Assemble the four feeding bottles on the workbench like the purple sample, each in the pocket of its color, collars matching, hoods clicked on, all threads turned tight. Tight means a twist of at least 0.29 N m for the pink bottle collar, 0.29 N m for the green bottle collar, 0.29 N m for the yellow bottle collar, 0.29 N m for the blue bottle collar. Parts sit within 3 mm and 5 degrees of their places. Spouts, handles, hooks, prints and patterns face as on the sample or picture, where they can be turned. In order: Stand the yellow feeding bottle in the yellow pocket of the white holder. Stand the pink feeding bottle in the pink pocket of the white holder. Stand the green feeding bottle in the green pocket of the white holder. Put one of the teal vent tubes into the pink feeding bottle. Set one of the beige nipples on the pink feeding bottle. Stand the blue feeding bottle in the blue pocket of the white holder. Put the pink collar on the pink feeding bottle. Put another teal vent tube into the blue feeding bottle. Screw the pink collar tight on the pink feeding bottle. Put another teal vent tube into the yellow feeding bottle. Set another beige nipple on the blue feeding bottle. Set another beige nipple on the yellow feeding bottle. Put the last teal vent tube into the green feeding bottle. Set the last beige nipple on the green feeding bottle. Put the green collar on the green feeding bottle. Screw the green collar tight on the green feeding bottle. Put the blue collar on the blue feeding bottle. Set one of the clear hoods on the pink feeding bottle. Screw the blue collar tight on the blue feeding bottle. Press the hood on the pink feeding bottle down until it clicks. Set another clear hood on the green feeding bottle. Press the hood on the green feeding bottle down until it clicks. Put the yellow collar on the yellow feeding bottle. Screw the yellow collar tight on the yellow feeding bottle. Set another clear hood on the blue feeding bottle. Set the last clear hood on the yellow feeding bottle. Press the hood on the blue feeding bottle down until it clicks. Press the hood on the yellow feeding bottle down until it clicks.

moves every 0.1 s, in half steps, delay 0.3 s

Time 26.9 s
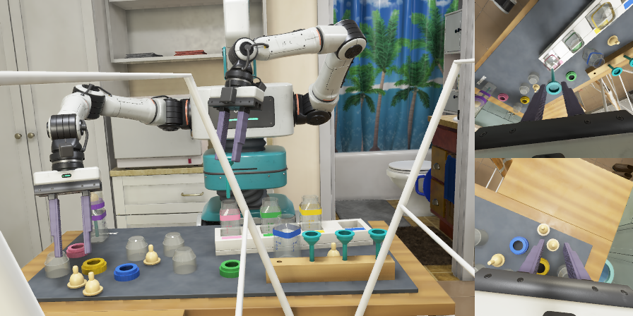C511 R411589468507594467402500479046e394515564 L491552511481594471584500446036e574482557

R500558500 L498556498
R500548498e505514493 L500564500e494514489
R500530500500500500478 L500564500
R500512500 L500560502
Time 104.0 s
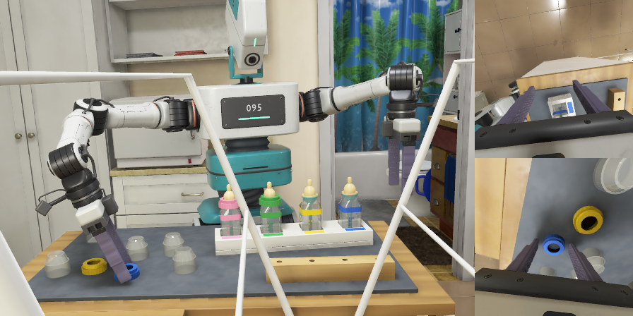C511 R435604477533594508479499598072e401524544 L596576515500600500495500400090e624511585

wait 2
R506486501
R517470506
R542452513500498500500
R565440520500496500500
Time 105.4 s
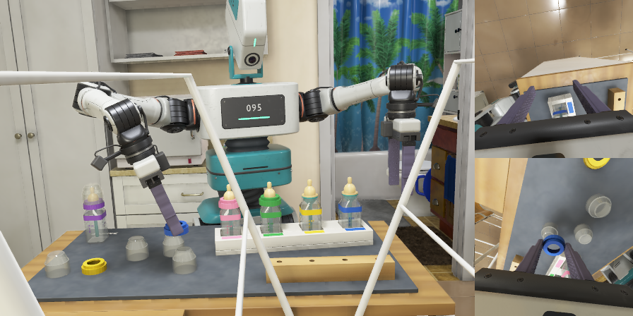C511 R465582485533594509474500597052e406512544 L596576515500600500495500400090e623511585

R607458530500494498500
R607458530500494500500
R607456530500494500500
R607458530500494498500
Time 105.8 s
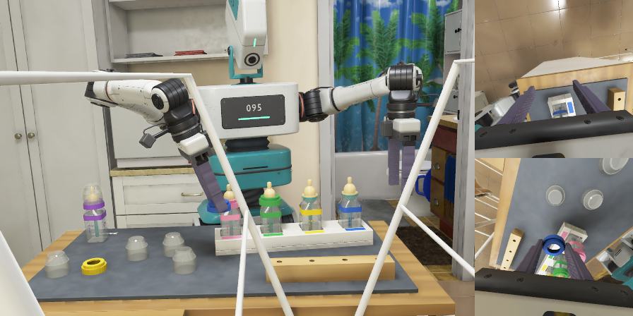C511 R492572493532594511468500595052e420503539 L596576515500600500495500400090e623512585

R609464530500494498500
R609472532502494498500
R611482534500494500500
R613492533500494500500
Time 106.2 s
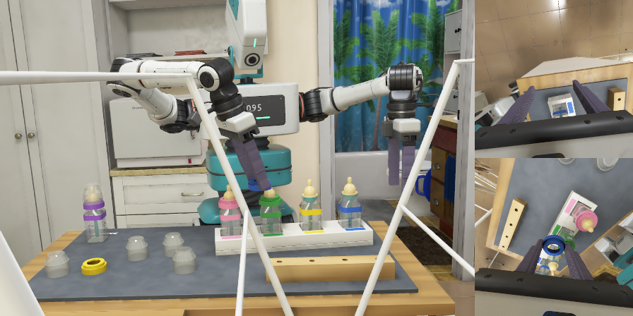C511 R512563499531594512464500593052e432499537 L596576515500600500495500400090e623512585

R615498533500494498500
R613500531500494498500
R607502530498494498500
R596508528498494498500
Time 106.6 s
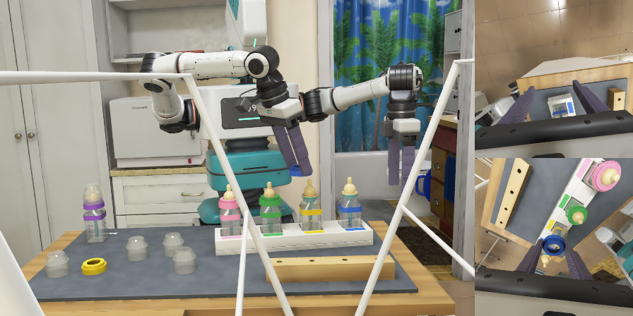C511 R540559508530594515459499591052e458499537 L596576515500600500495500400090e623512585

R567514519
R536518509500498498500
R512514502
hold
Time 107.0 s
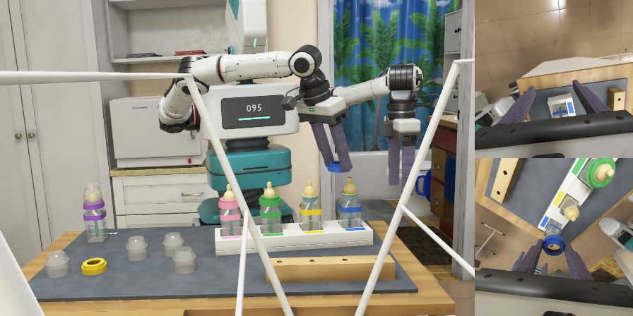C511 R561560514530594515455500589052e475502540 L596576515500600500495500400090e623512585

hold
hold
R498510498
R498522498
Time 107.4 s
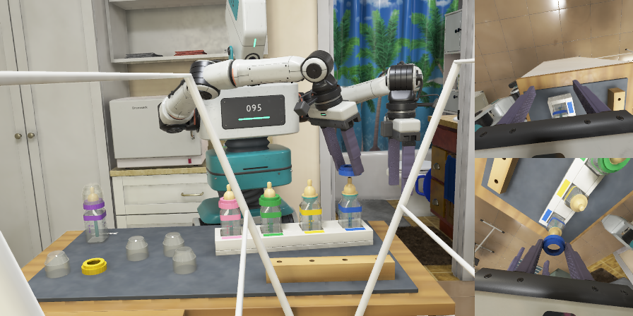C511 R565563515531594516454500589052e479504541 L596576515500600500495500400090e623512585

R498536500
R498542500
R500534500
R500522500
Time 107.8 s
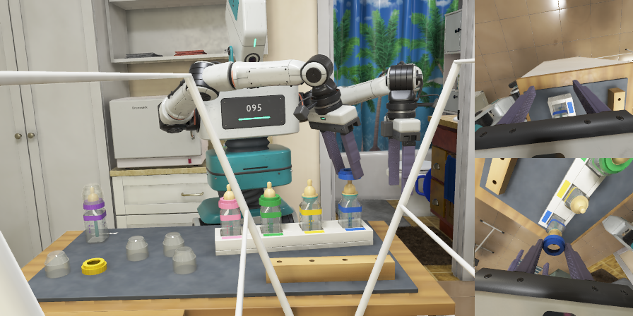C511 R565566515531594516455500589052e479505540 L596576515500600500495500400090e624512585

R500514500
R500510498
R500510500
R502510500500498500500
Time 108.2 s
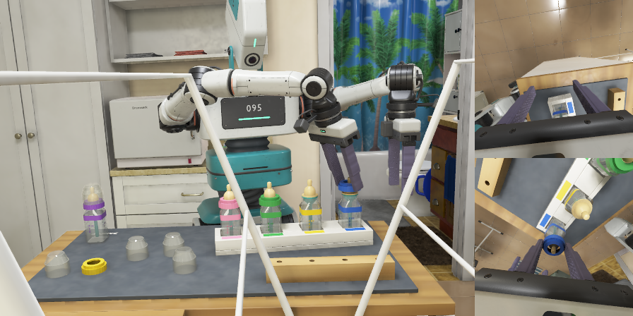C511 R565573515531594516455500589052e478508539 L596576515500600500495500400090e624512585

R502508502500488500500
R500510502500480500500
R500510500500496502500
R500510500500514502500
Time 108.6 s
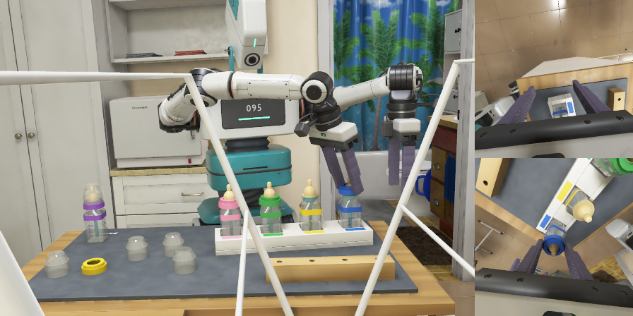C511 R565574515531594516453500588052e478509538 L596576515500600500495500400090e624512585

R500510502498500500500
R500504500498482500500
R500504500500496502500
R500504500500518502500
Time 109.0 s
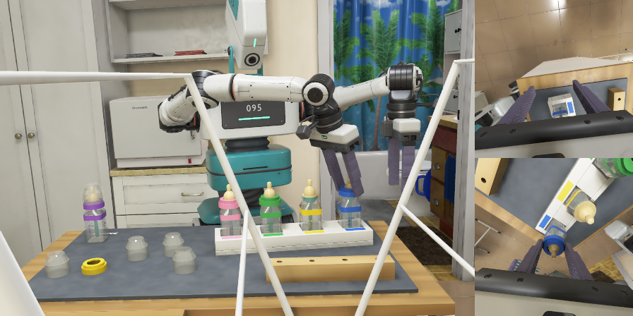C511 R565576515530594517452500588052e479510538 L596576515500600500495500400090e623512585

R500508500500518500500
R500510500500508500500
hold
R500510500
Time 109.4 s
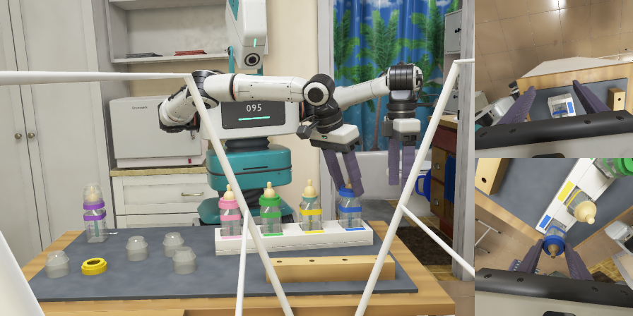C511 R565576515531594516454500589052e478510538 L596576515500600500495500400090e623512585

hold
hold
R500504500
R500498500
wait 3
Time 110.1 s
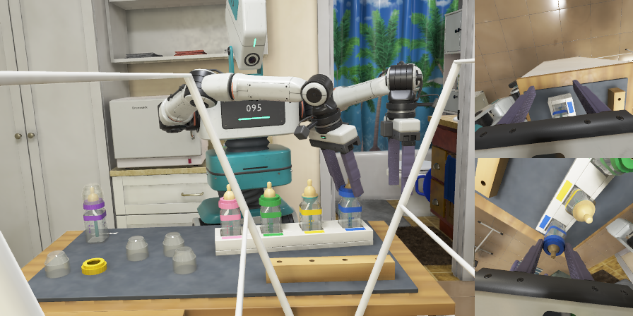C511 R565576515531594516455500589052e478509538 L596576515500600500495500400090e624512585

R500498500500500500511
hold
hold
hold
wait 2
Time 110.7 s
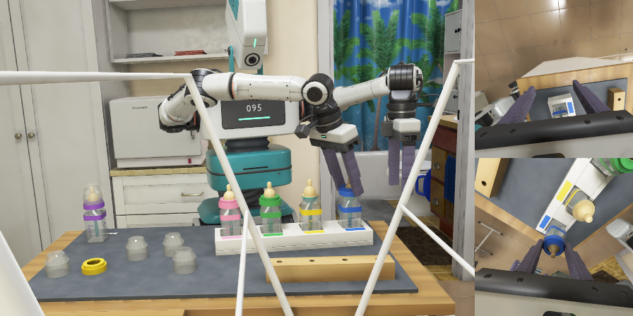C511 R565575515530594516455500589052e478509538 L596576515500600500495500400090e623512585

hold
hold
R500500500500500500504
hold
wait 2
